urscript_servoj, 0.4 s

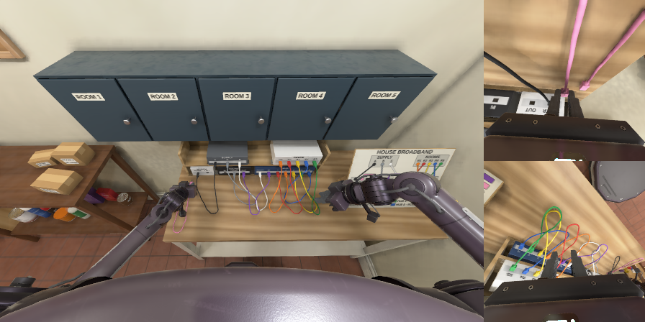R joints -22 64 11 118 -65 -14 57, 404 -309 183, 32 32 -89, -70 72 0, 25. L joints -3 34 -27 88 3 -29 41, 545 265 35, 74 -1 -67, 1 100 0, 14. Torso joints 785. Base. Head 0 52. Camera 130 -1 769, 61 0 -79, 0 -100 0
servoj([-0.3837, 1.1146, 0.1903, 2.0515, -1.1302, -0.2442, 0.9867]) # right
rq_move(197) # right
servoj([-0.0533, 0.5866, -0.4767, 1.5346, 0.0480, -0.5091, 0.7078]) # left
rq_move(223) # left
set_torso([0.785])
set_base([0.000, 0.000, 0.0000])
set_head([-0.0010, 0.9068])

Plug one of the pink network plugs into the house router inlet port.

servoj([-0.3831, 1.1151, 0.1907, 2.0514, -1.1310, -0.2435, 0.9874]) # right
servoj([-0.1421, 0.6733, -0.4410, 1.8536, 0.0439, -0.7281, 0.7494]) # left
rq_move(255) # left
